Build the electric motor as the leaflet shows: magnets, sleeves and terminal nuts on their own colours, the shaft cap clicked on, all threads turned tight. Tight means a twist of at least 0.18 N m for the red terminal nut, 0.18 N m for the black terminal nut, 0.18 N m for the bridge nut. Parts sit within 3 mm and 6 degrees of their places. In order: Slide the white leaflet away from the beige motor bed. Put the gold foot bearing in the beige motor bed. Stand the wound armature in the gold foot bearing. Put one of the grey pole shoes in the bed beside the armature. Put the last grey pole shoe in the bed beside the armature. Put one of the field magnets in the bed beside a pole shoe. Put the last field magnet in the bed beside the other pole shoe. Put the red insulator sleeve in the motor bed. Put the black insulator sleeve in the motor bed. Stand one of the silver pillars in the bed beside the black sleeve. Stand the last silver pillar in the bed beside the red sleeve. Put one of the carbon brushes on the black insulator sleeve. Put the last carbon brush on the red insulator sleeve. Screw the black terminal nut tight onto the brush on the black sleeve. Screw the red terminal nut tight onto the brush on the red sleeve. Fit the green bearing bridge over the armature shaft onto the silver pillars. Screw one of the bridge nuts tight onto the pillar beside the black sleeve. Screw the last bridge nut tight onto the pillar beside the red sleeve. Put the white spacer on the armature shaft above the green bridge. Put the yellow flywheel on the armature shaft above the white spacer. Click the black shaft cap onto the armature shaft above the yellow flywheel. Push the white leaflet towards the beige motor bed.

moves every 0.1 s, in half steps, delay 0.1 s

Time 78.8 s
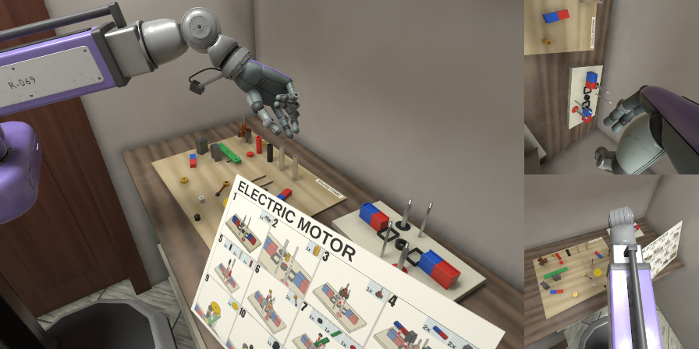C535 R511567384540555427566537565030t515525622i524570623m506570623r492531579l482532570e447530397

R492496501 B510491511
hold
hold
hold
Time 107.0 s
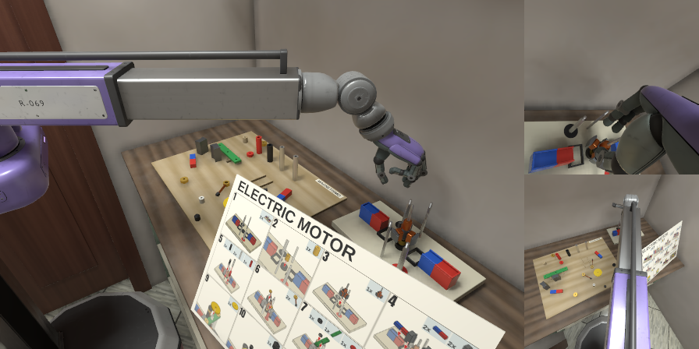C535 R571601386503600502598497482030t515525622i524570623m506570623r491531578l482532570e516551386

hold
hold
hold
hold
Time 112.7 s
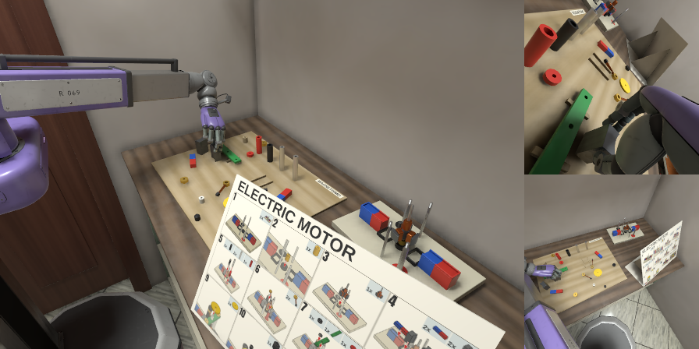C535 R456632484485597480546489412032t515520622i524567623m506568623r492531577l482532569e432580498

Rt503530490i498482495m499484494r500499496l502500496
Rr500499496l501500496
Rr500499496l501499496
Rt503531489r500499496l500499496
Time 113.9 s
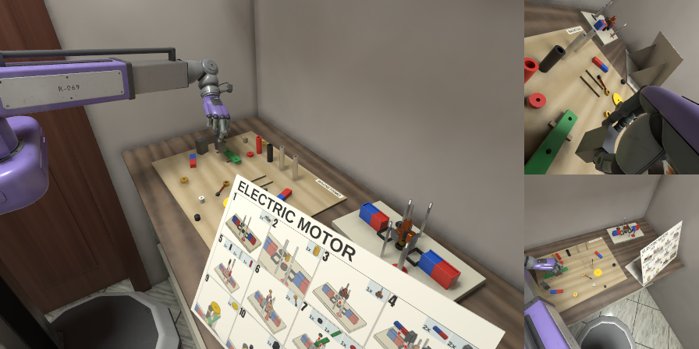C535 R463620478487597479553489416030t515521622i524566623m506566623r492528565l483531557e434571493

R576468431500468500500r500501498
R581476426500466500500
R586480425500466498500
R588484421500466498500
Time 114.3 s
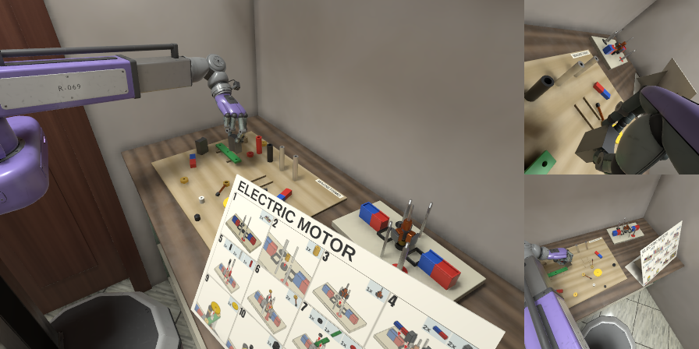C535 R478615465491597476569490429030t515521622i524566623m506566623r492529564l483531557e441565479

R591486420500464498500
R593488416500462498500
R598490415500460498500
R598492415500460498500
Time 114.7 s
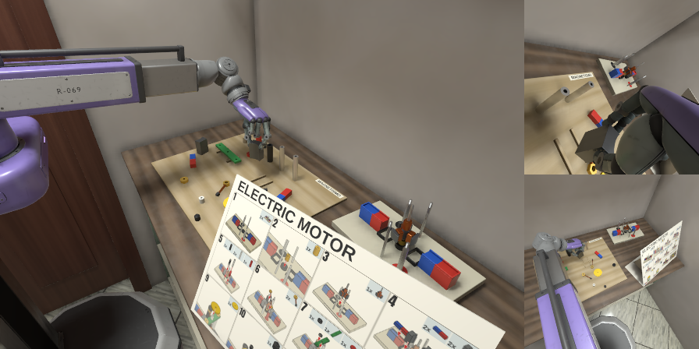C535 R496613450496597475584490447030t515521622i524566623m506566623r492529564l483531557e450563463

R600494413500460498500
R601494409500460498500
R603496408501460496500
R603496410501460496500
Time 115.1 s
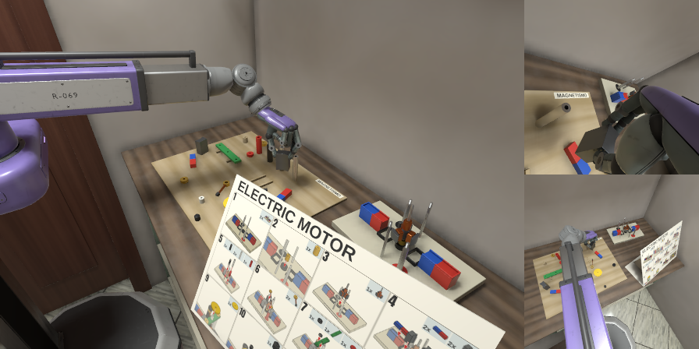C535 R515612434502597475595490471030t515521622i524565623m506566623r492529564l483531557e462563444

R603498410500458498500
R602496412500458498500
R602498412500460498500
R600498413502462498500
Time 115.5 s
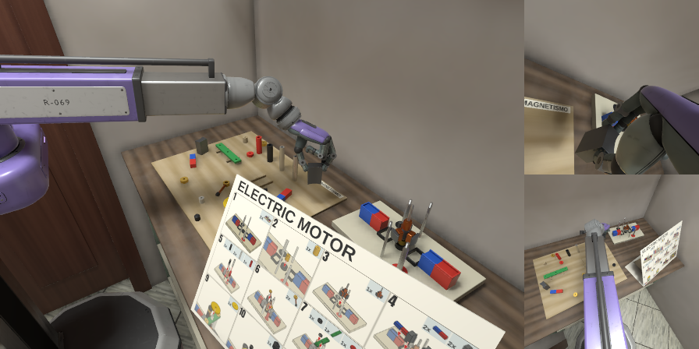C535 R535612417509597477599490497030t515521622i524565623m506566623r492529564l483531557e476563423

R596500414502462498500t502532488m500486494
R593498416502462498500
R593500418501462496500
R590502422500464498500
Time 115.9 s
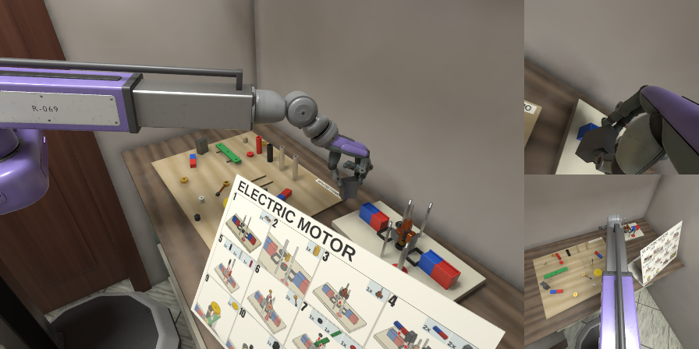C535 R554613401514597480597490522030t515521622i524565623m507566623r492529564l483531557e493564403

R588506423500466498500
R578510433502470498500
R558514450502478498500
R535512468502486498500
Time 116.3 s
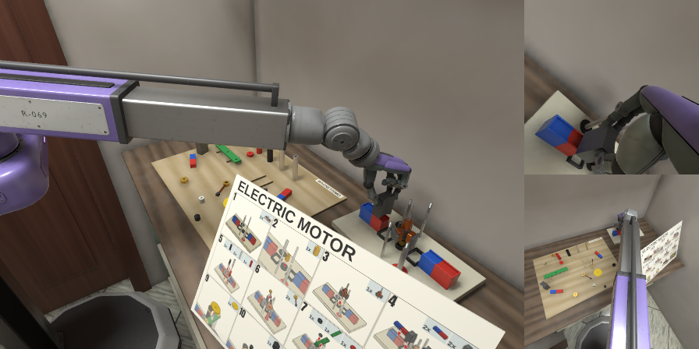C535 R570615388518597484590490542030t514521622i524565623m507567623r492529564l483531557e510565384

hold
R503496496
hold
hold
hold
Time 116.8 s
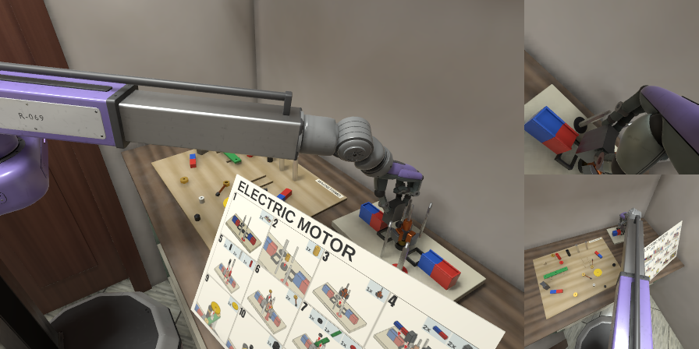C535 R573617385520597485588489546030t514521622i524565623m507567623r492529564l483531557e515567378

Rt504532488m499486495
R496494501
R495494503
hold
hold
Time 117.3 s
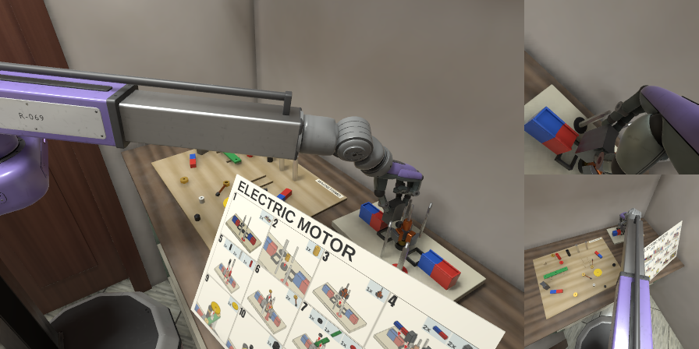C535 R573617385520597485588489545030t515521622i525566623m507567623r492529564l483531557e515567379

hold
R498510500496500497500
R498524498494502497500
R498532500490502500500
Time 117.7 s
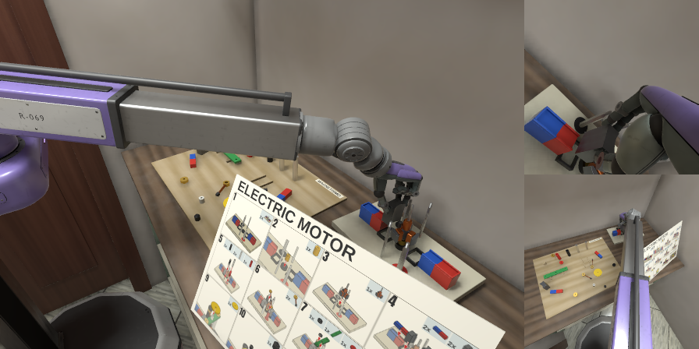C535 R573618385520597484588489546030t515521622i525566623m507567623r492529564l483531557e515568379

R500530502485502501500
R501524506481500503500
R501518506481500503500t505532488
R500512502
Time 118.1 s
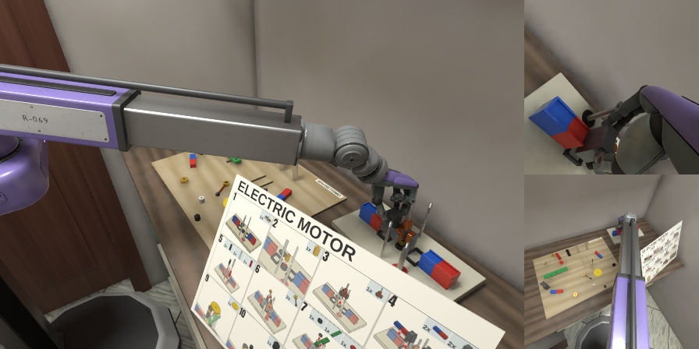C535 R574625386519595475589494546030t515521622i525566623m507567623r492529564l483531557e516573383

R498508502
hold
R500500502
R500498502
